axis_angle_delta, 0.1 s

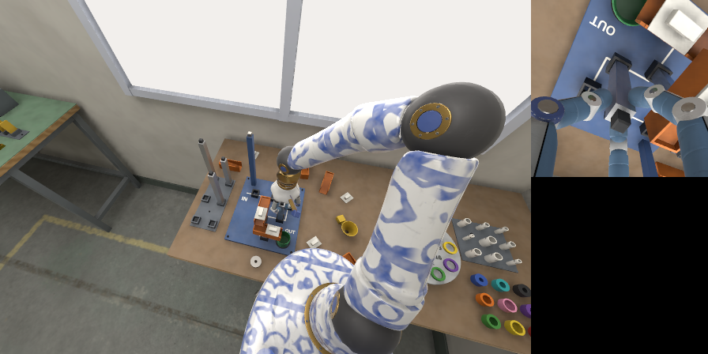R 359 192 137, -1 2 -100, 0 100 2, 21, tips 0 -16 146, 16 9 147, -18 10 146. Base. Camera 10 168 814, 55 13 -82, 24 -97 0

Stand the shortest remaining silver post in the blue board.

position: 0.0 0.0 1.1; gripper: 2.5; thumb: 0.0 -0.3 0.0; index: 0.2 0.1 0.0; middle: -0.2 0.1 0.0
base: 0.0 0.0 0.0
